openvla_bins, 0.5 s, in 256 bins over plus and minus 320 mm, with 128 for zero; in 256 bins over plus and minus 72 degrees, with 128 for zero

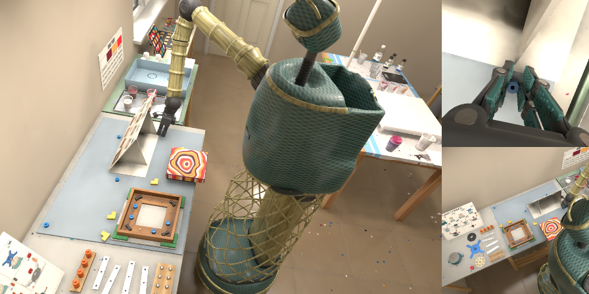R -350 -89 1820, -39 65 65, 7 -68 73, 18. Base. Camera 2067, 16 -71 -68

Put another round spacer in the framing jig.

130 122 121 128 128 128 0 128 128 128
